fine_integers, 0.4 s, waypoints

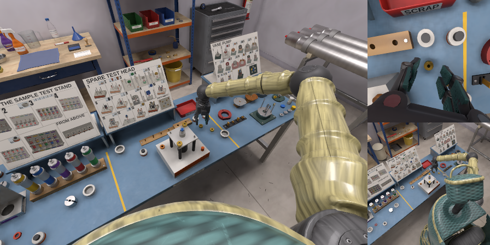R 817 -345 71, 0 -1 -100, -21 -98 1, 50. Head -16 48. Camera 126 -23 886, 64 -19 -74, -28 -96 0
81738,-34471,7092,31173,-3364,48,5023,-2838,8369

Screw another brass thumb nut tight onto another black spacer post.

81706,-34408,6792,31174,-3370,93,5020,-2833,8370
